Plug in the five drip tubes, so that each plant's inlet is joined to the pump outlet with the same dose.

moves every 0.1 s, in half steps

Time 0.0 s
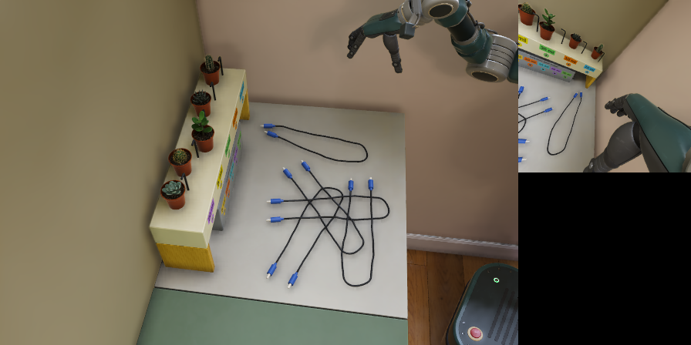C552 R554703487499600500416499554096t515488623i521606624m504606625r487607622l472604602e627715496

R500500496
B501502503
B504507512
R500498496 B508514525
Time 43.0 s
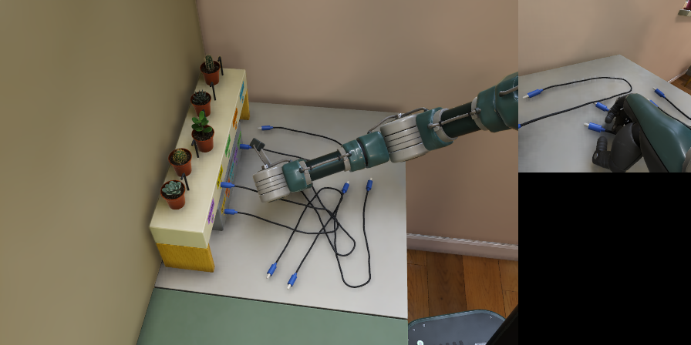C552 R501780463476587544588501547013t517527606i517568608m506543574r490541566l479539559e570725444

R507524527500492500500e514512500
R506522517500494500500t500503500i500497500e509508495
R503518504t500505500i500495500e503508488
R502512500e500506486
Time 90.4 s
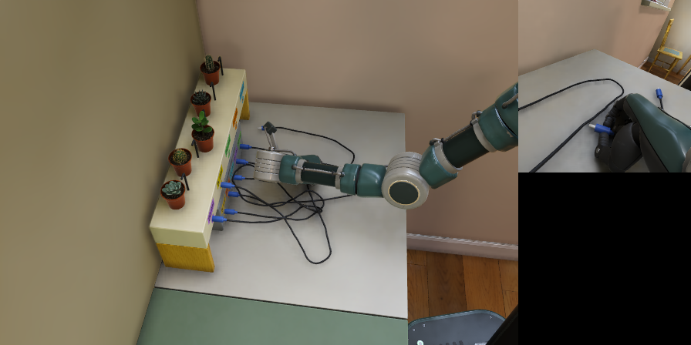C552 R512786472493589544599500515001t518534605i519557607m506543571r490540563l479539557e566729417

R502496498m500500497
R502488498m500500497r500500497
R502476498t501508496m500500497r500501497l500500498
R502458498
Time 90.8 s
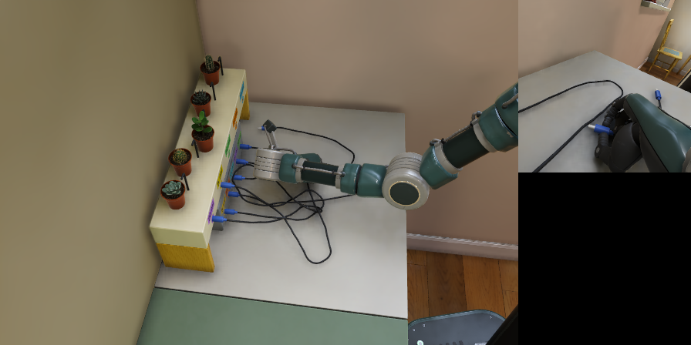C552 R512784472493589544599500515001t518534606i520557608m506543567r490540560l479539554e566729417

R502438500502498500500m500500497r500501497l500501498
R496418501500490500500
R485408506500478500500
R472424511498460500500m500501498r499501499l500501499
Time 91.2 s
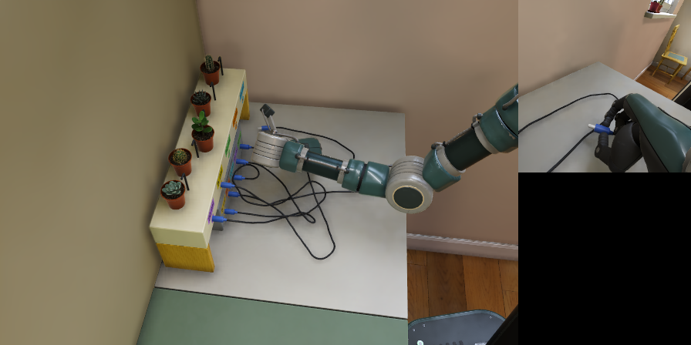C552 R510768473489589544597501523001t518534606i520557608m507543564r490541557l479540552e568730416

R464448516498444498500
R459466519498436498500
R459474519498436498500m500501499r500502499l500501499
R457476519498434500500
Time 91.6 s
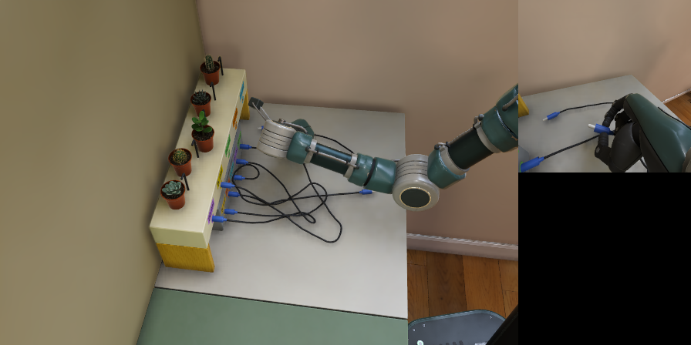C552 R501759477473590534578500562001t518534606i520557608m506545563r490542556l478541551e572734419

R457476519498434500500
R458476517500434498500e523510545
R458476517500438498500
R460480517498446500500
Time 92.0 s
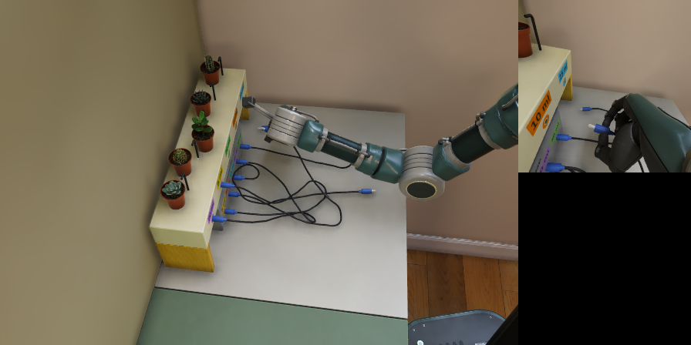C552 R492755480463591519545499589002t518534606i520557608m506545562r490543556l478542551e577736428

R462486513498458500500
R469494508500474500500
R475500505500488500500
R488502503
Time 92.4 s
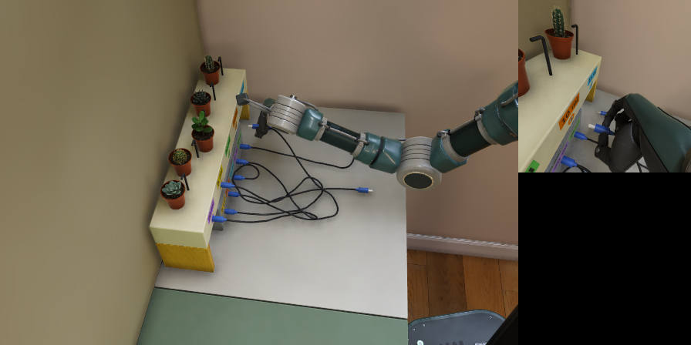C552 R484753482460591508520500598002t518534606i520557608m506545562r490543556l478542551e576734432

R498498500
hold
hold
R492498501500502498500
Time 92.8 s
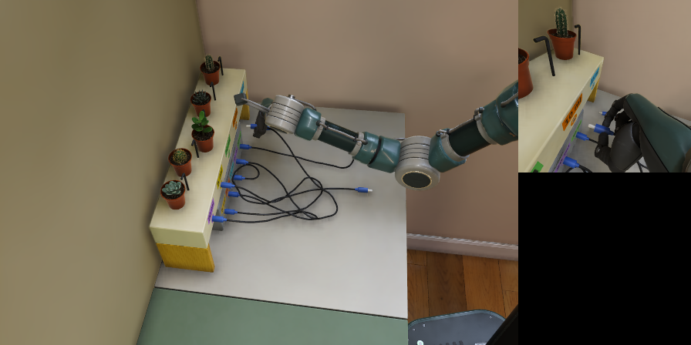C552 R483753483460591508520500598002t518534606i520557608m506545562r490543556l478542551e576734432

R480498502499504494500
R473498503499504494500
R476498501500504496500
R482496500t502509495
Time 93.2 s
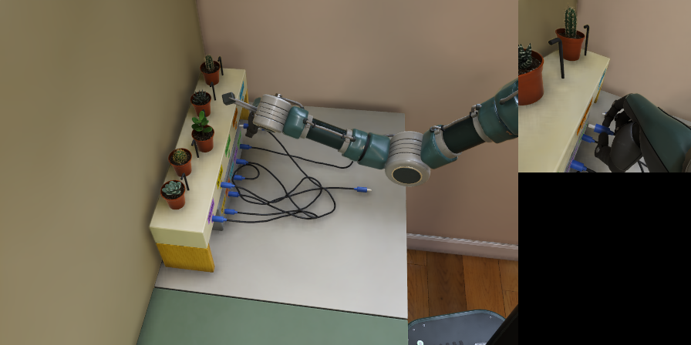C552 R477754483464593508522500597002t518534606i520557608m506545562r490543556l478542551e569729432

R488496501
R492498501
R492496499
hold
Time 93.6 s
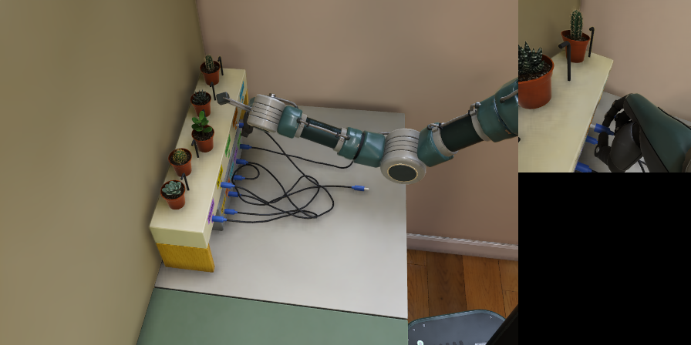C552 R475754484464593509523500597001t518534606i520557608m506545562r490543556l478542551e567727432

hold
hold
R494498499500500502500t502510495i501489494m500500501
R488500499t503516491i502485490l500500501
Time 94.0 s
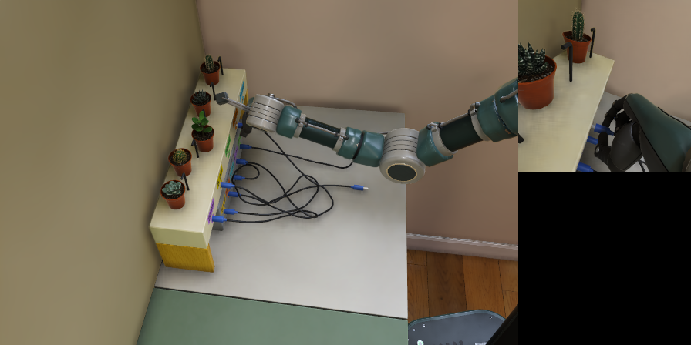C552 R474754484464593509523500597001t518534606i519557608m506545562r490543556l478542551e566727432

R486498496500502502500i503484490
R484498496t503517491i503483490
R482498496500502500500l501500500
R482496496
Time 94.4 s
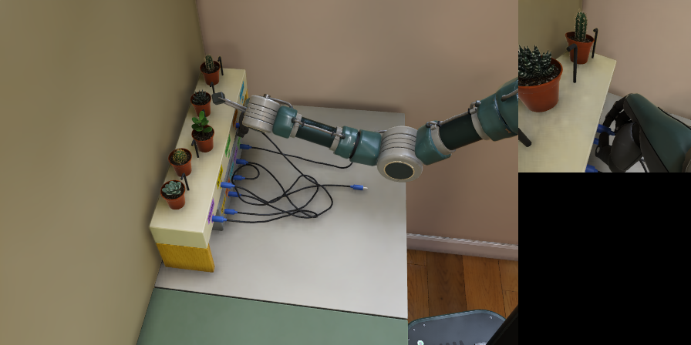C552 R472754484464593509525500597001t517535605i519557608m506545563r490543556l478542551e564725432

R479496493500502502500
R477496493
R481498494
hold
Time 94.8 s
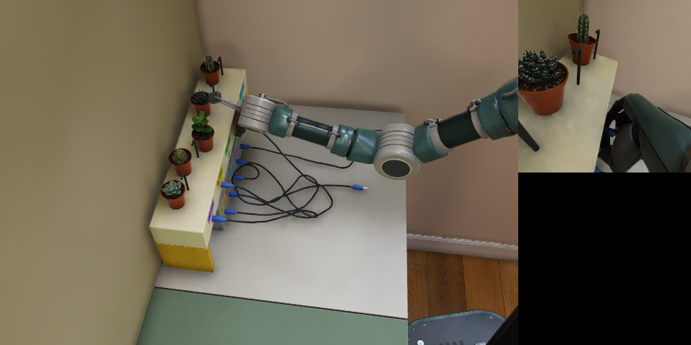C552 R471754484463593510526500597001t515535605i519557608m506545563r490543556l478542551e562723432

Rt504516491i503482488m500500499
hold
Rt503512494i502486492
R493498493t502504498i501494497m500500501
R497498496t501499500i500499500m500500501
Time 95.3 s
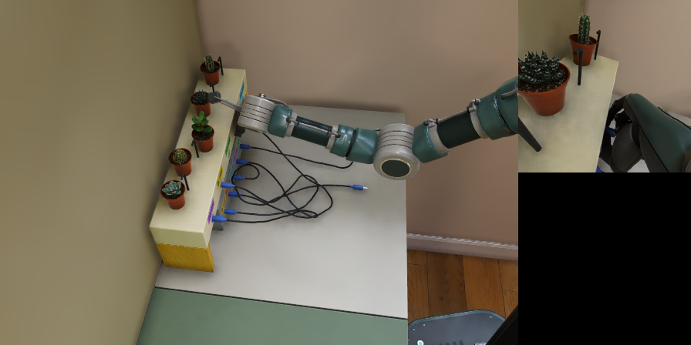C552 R470753484463592509526500597001t514536605i519558609m506545563r490543556l478542551e562723432

R499498496500500500500t501498500i499501500
R502498496t500497501i500501500
Rt500497501i500501500
R506498497t500495500i500505499m500499502r500499501l500499501
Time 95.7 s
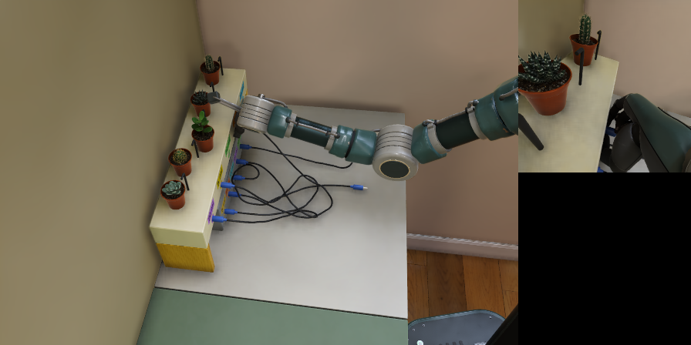C552 R470753484463592510526500597005t515533606i518561609m506545563r490543556l478542551e562723432

R517494494t501497500m500499505r500500503l500500503
R529488497t502498501i499504499m500498507r500499504l501498505
R541480513t502500501i499500500m500499507r500497505l500499503
R548476536500498500500m500500505r500498506l501498505
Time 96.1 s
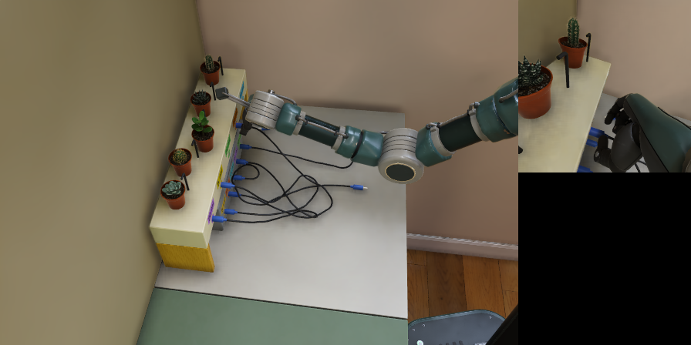C552 R476751486463592509526500597009t517530606i517565608m506543571r490541561l478540555e566727432

R552490567502492502500t501500500i500499500m500500504
R551508591501486504500t501497500i500502500l501499503e551516559
R549534597501482506500t500497500m500500501r500500502e557514561
R544554588501480506500l500500501e560514554
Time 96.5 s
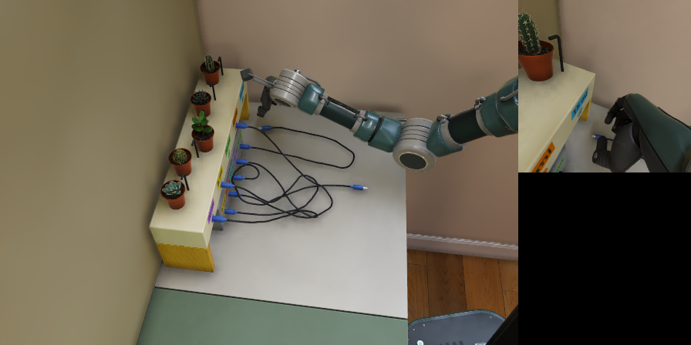C552 R485753503460591507517500599012t517528606i517566608m506543574r490540565l479539559e577731443

R541578561501478506500
R534590532501478508500
R526586505501482506500
R516572486501488504500
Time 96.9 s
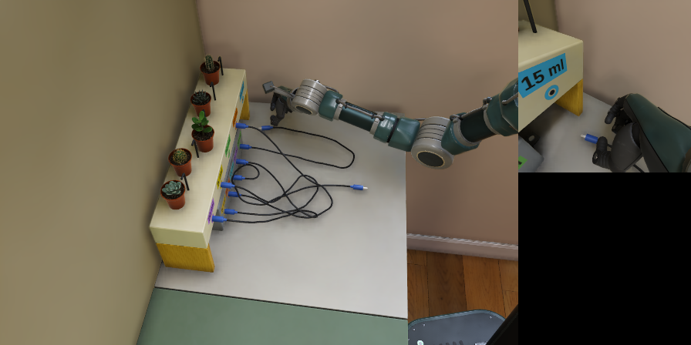C552 R492773511455589500500500600013t517527606i517567608m506543574r490540566l479539560e589735448

R506552481
R502534484
R501514492
R502502496500500500500
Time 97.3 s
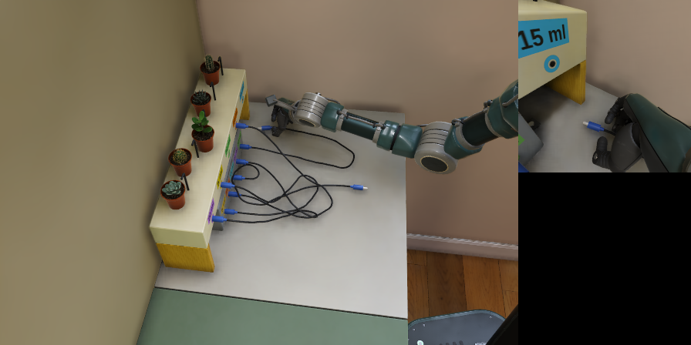C552 R492779508454589500499500600013t517527606i517567608m506543574r490540566l479539560e591737445

hold
hold
R491508509500498500500
R480520516500496500500
R480524516500496500500
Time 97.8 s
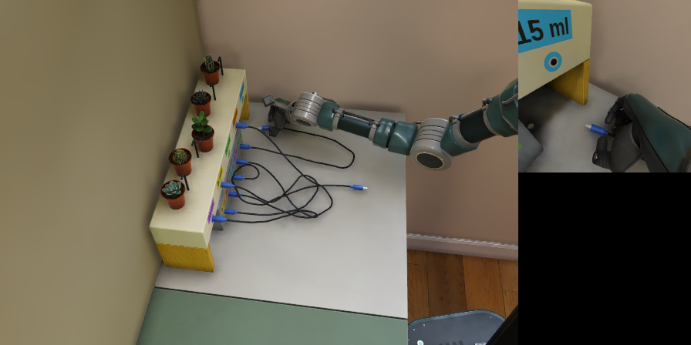C552 R489782511454589499497500600013t517527606i517567608m506543574r490540566l479539560e588735447

R489522509500496500500t500503500i500497500
R498516504t500505500i500494500
R502512498
Ri501494500
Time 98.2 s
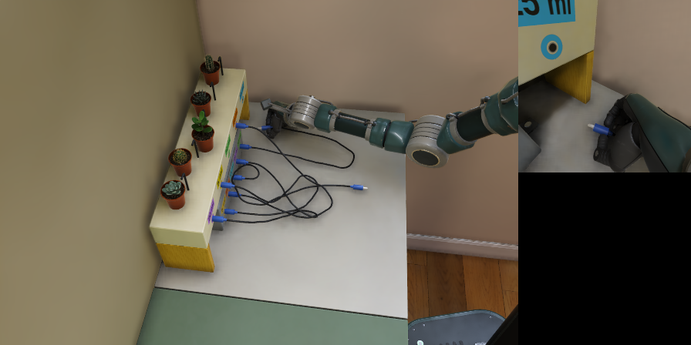C552 R488786511454589498496500600006t517531606i518561608m507543574r490540566l479539560e586734448

Ri501494500
Rt501502500i501494500
Rt500501500i500499499
R502500498t500502498i500497497r500500499l500500499
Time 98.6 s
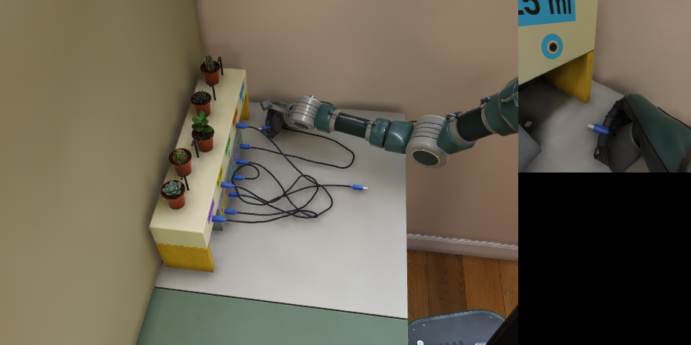C552 R488786511454589498496500600003t517532607i518558608m507543574r490540566l479539560e586734448

Rt501505497i501494496m500500497r500500497l501500497
Rt501508496i502491495
Rm500500497r500500497l501501497
Rt501508497i502491496m500500497r500500497l501500497
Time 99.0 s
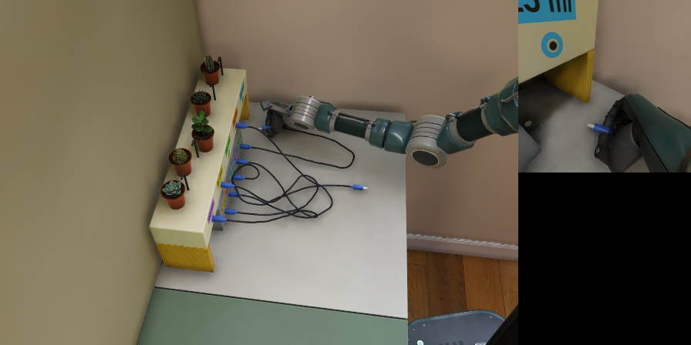C552 R488786511454589498496500600001t518534606i519557607m507543571r490540562l479540556e586734448

Rm500500497l500500498
R502496498m500500497r500500497l500500498
R502488498m500500497l500500498
R502478498i500491495m500500497r500501497l500501498
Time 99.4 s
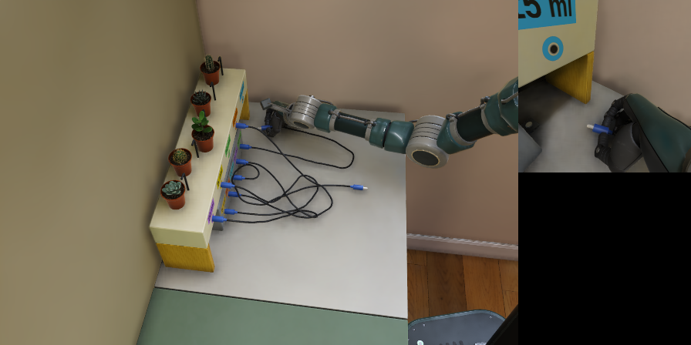C552 R488785511454589498496500600001t518534606i520556608m507543567r490540559l479540553e586734448

R502458498
R504440497t501508495m500500497r500501498l500501498
R511420489e513502510
R517406476500502500500e518506504
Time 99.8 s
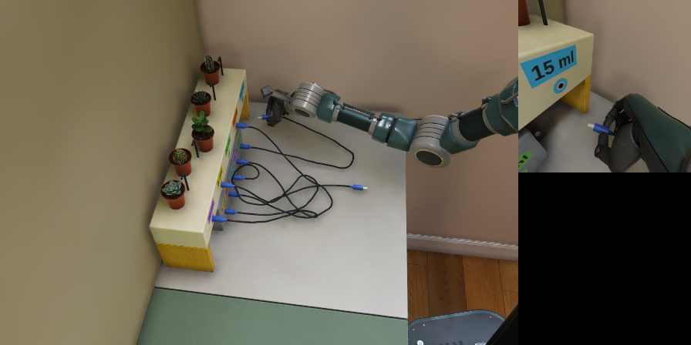C552 R490771510454589499496500600001t518534606i518557608m507543563r490541557l478541551e588734448

R520406450500506500500m500502499r499501499l500501499e514512488
R520418422500508498500
R514436401500512496500
R505452390499514496500
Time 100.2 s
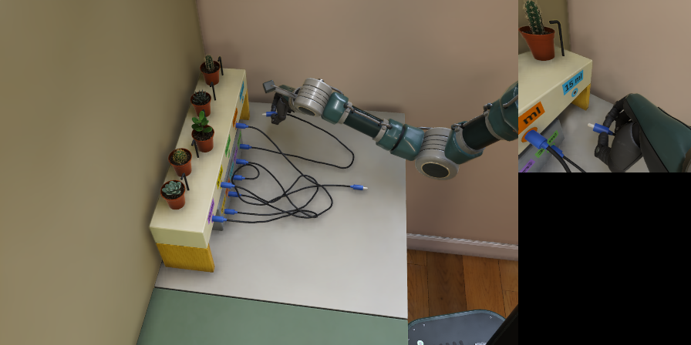C552 R493756496455590502502499600001t518534606i518557608m507545563r490542556l478542551e590738442

R494466384499514496500
R484474383500514498500e467502440
R472484384500516498500e461492455
R463492391499514496500e455484472
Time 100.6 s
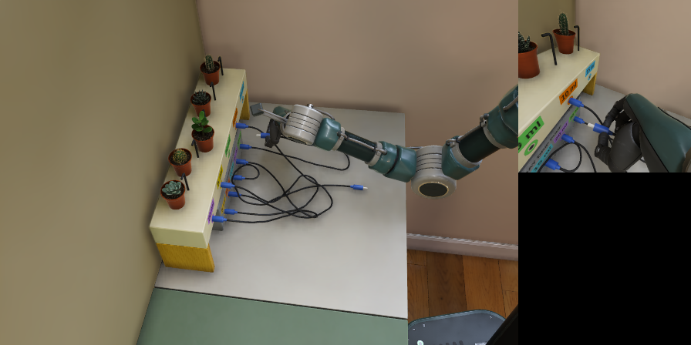C552 R488751469458591507515500599001t518534606i518557608m507545563r490542556l478542551e584739429

R458502414499510496500e453478490
R457510440500508498500e457478493
R463514469e466482494
R473512487
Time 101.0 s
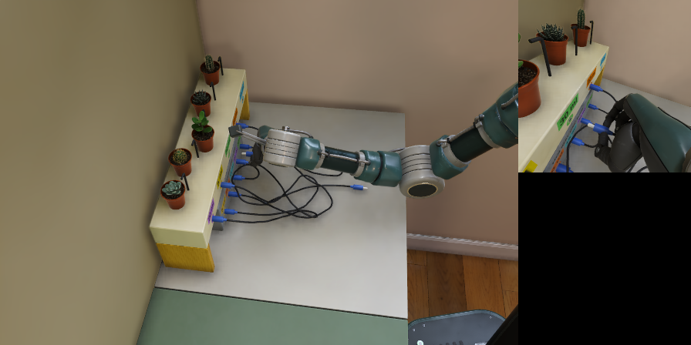C552 R480753459460591509520499598001t518534606i518557608m507545563r490542556l478542551e576735427

R488504499
hold
R502498498
hold
hold
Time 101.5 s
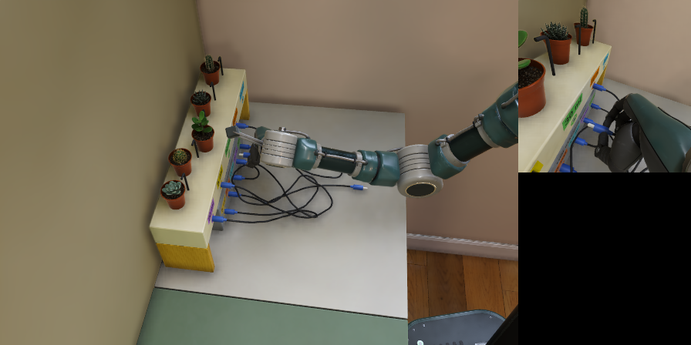C552 R479754459460591508519500598001t518534606i518557608m507545563r490542556l478542551e574734427

hold
R492498501499500496500
R482496502497500494500
R477494503499500494500
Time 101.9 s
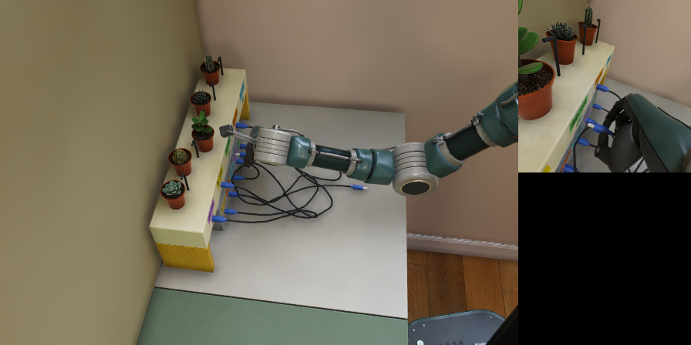C552 R476754459463593507519500598001t518534606i518557608m507545563r490542556l478542551e571732427

R479496504
R484496502
R486498500
R490498499
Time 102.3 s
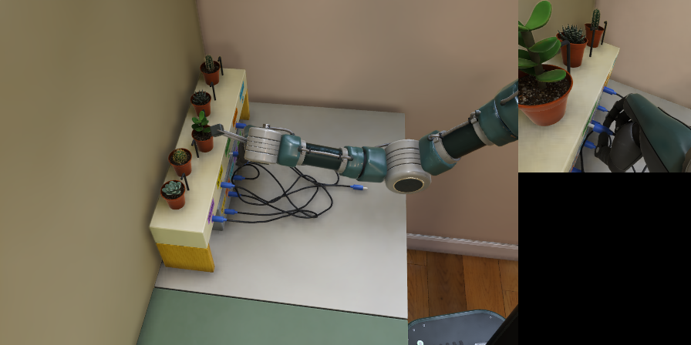C552 R472754460464593507519500598001t518534606i518557608m507545563r490542556l478542551e567729426

R492498499t500508496i502490495r500501500
hold
R498498500
hold
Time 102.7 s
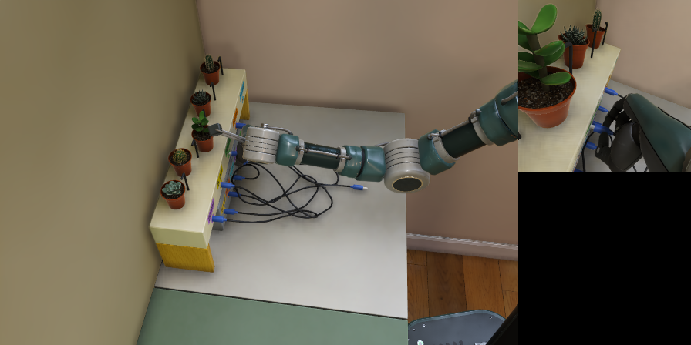C552 R471753460464593507519500598001t517534606i519557608m507545563r490543556l478542551e566728426

hold
R494500497500502500500
R491500495t502512493i503486491l500500501
R487498494500504502500t502515491i503483489
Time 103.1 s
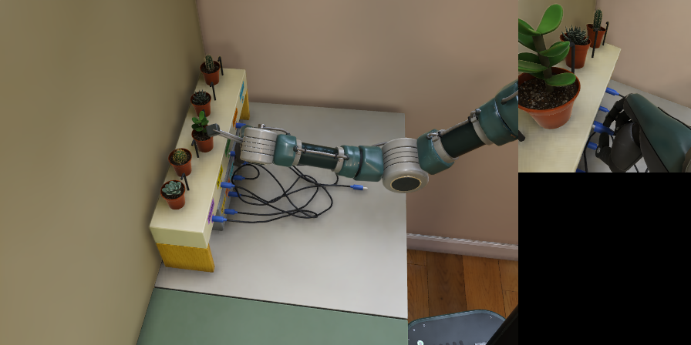C552 R470754460464593508521500598001t516535606i519557608m507545563r490543556l478542551e565727426

R484498496500504502500t503516491i504482489
R482498498500504500500l501500500
R482498496500504500500t503516491
R478496495500504502500
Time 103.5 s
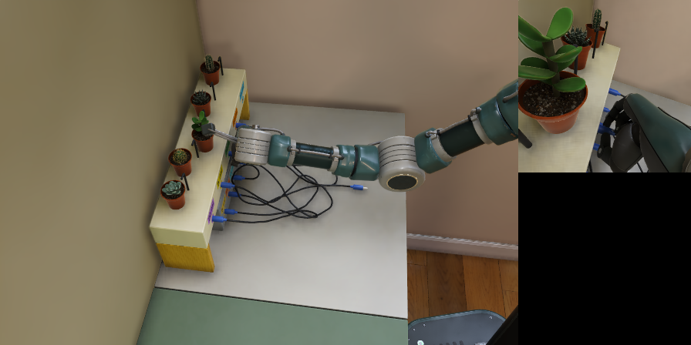C552 R468754460464593509525500597001t514535605i518557608m507545563r490543556l478542551e562725425

R476496495
hold
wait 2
R493498495500500500500t503508496i502490495
R495498495t500499500i500499500
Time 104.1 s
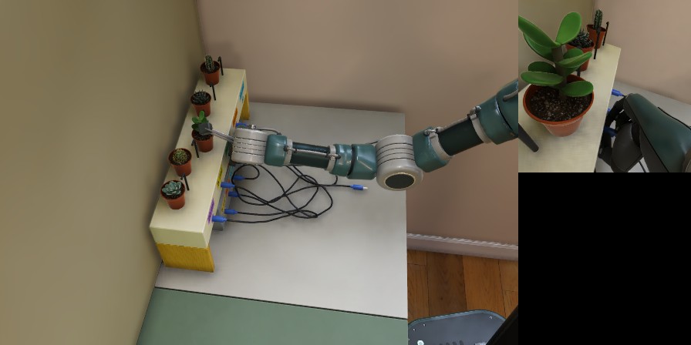C552 R467753460464593509526501597001t513535605i518557608m507545563r490543556l478542551e560723425

R496498498i500501500
R500500498t500498500
R506500497t500497501i500501499
R508498497t500497500i500501499
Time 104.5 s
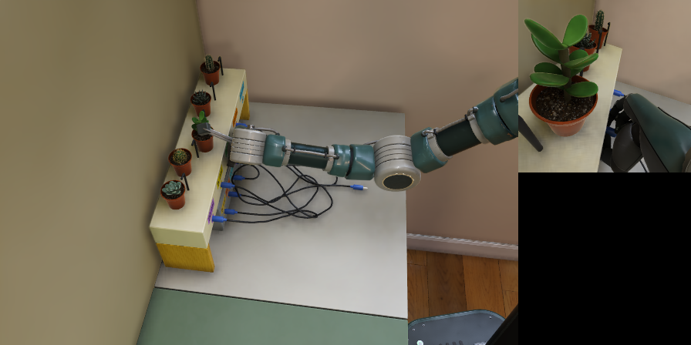C552 R466753460464593509525501597004t513533605i518560609m507545563r490543556l478542551e560724425

R519492494t501496500i499505499m500499504r500499502l500498502
R529486493500498500500t503498500i499505499m500498507r500497504l501497503
R545480493500492500500t504499501m500498507r500498506l501498505
R557478495500480500500i500501500m500500506r500499504
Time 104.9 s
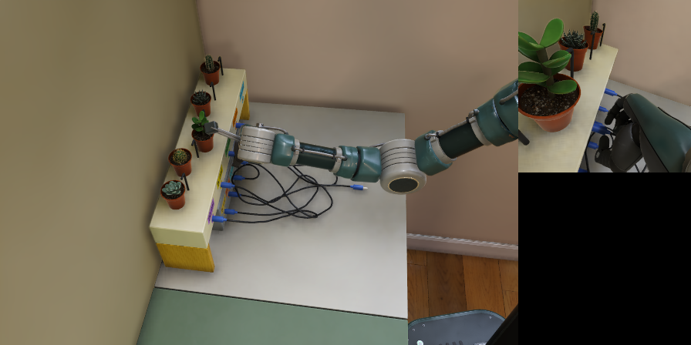C552 R472751459464593508523501597009t516530606i518565607m507543569r490540560l479539554e565728425

R563484500500460502500m500500505
R562494502500440502500t501497500i500502500r500500502l500500502e596548558
R560502501500430502500t500497500r500500502e604538571
R556506501500428502500r500500502l500500502e602524573
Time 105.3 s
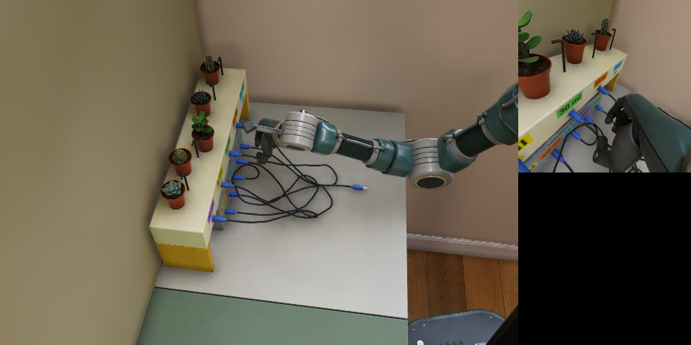C552 R485750459462592493484501599012t517528606i518567607m507543574r490540564l478539557e585738436

R554508501500426502500r500500502e600510575
R553510498500426502500r500500502l500500502e595496578
R550512500498426502500
R550514500498426502500
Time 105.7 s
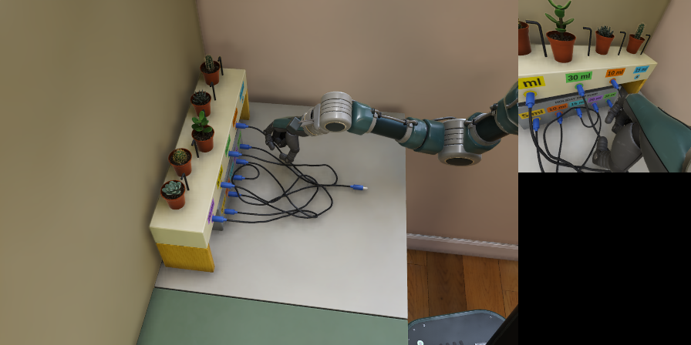C552 R495752459469592477440500580013t517527606i517567607m507543574r490540566l478539559e606738452

R548514500496428501500l501500500
R548516500496428501500
R548518502496426501500
R550520502496426501500
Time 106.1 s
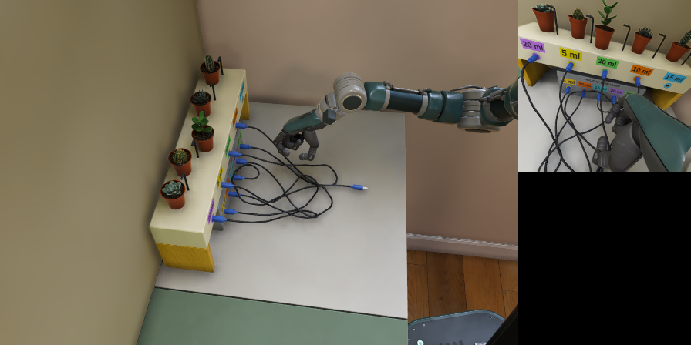C552 R505755458485591462407500537013t517527606i517567607m507543574r490540566l479539560e618728469

R548520502496428501500
R548520500498428500500e494470532
R549522498498428500500
R549522498496426500500
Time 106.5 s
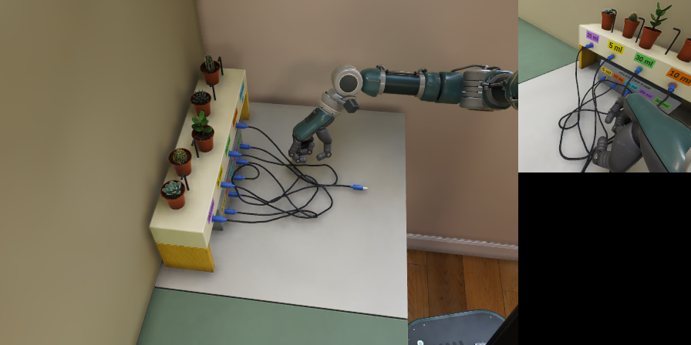C552 R516760458506591459401500484013t517527606i517567607m507543574r490540566l479539560e618721476

R549524498496426500500
R549524498498426500500
R551526496498428500500
R553528496498428498500
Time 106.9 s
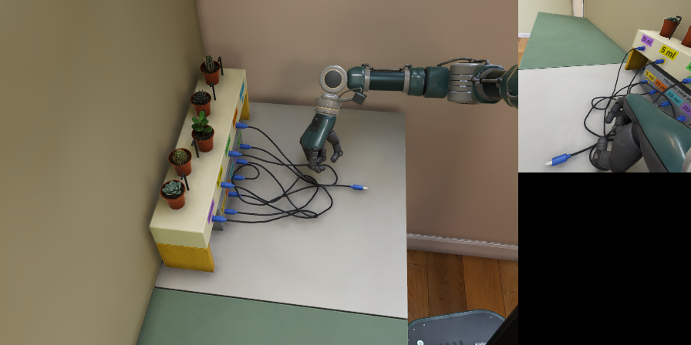C552 R527765458528590467424499435013t517527606i517567607m507543574r490540566l479539560e610718479

R553532496500428498500
R549534496500432498500
R545534495500442498500
R537532496498456500500
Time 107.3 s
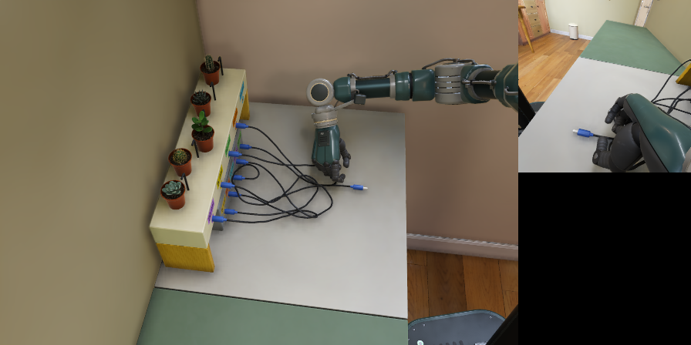C552 R540774458542590487470500405013t517527606i517567607m507543574r490540566l479539560e602717478

R525530497500474500500
R514526498500488500500
R506516499
hold
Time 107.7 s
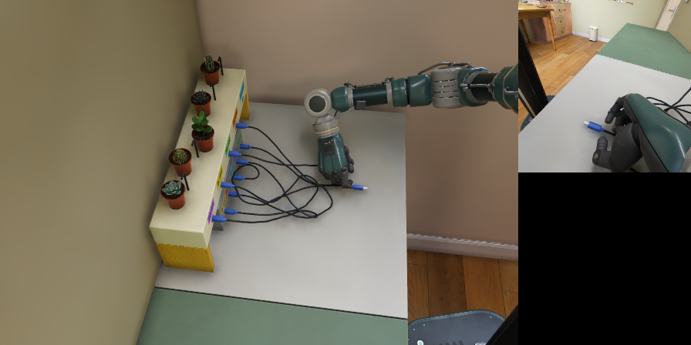C552 R543779458544589492483500402013t517527606i517567607m507543574r490540566l479539560e601718476

hold
hold
R512508487502502500500
R521518476502504500500
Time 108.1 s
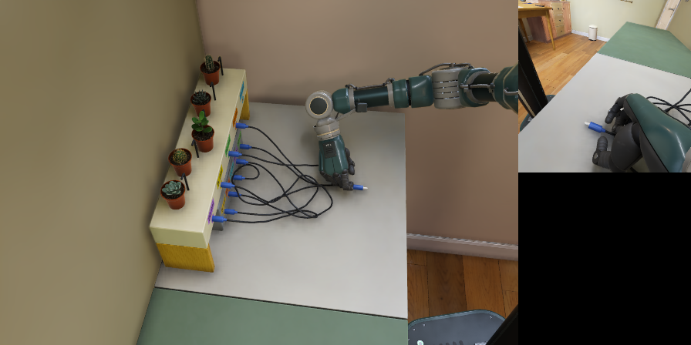C552 R544781457544590492482500402013t517527606i517567607m507543574r490540566l479539560e602719476

R521524478500504500500
R514524486500504500500t500502500i500498500
R509520493t500505500i500495500
R504514497
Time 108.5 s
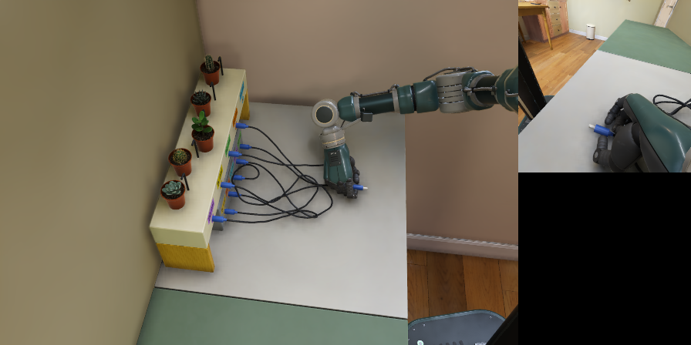C552 R547786454544589491479500402008t517530606i518564608m507543574r490540566l479539560e605721475

Ri500495500
Ri500495500
Rt500501500i500495500
Rt501502500i501495500
